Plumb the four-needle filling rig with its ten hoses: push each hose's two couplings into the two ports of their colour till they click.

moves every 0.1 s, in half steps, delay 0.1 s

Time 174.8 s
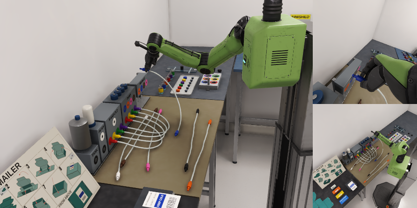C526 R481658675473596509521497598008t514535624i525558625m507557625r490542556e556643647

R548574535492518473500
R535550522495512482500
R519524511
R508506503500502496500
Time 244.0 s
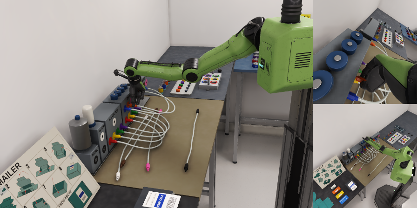C526 R463688636484596475534529590008t515533624i523557626m507556625r490542556e535637610

R496498500500500502500
R488496501498500502500t502516495
R484494501498502502500t502517495
R486494501t502519494i497489496m499491496
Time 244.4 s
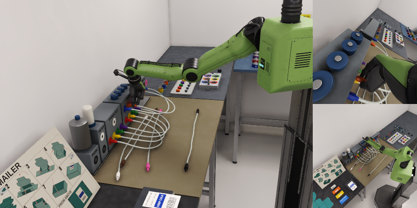C526 R462688636484595475534529589008t514533624i524557626m507556625r490543556e534637610

R490498499500500502500t502521493i497488496m499490496
R494498500t503522492i497487495m499490495
Rt503522492m499489495
R494498500t503526490i497485494m499487494
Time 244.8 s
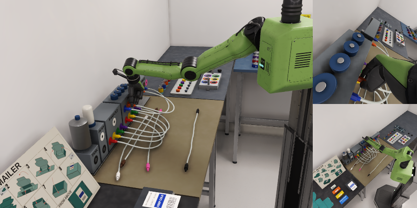C526 R461688636483595474535530589008t514534624i524557626m506556625r490543556e533635609

R486498501500500504500t506540479i496477489m499480489r500499501
R476496500498500506500t509551467i494471484m498475483
R466492500497498510500t510551466i495470484m499474483
R460492499497498512500r500501499
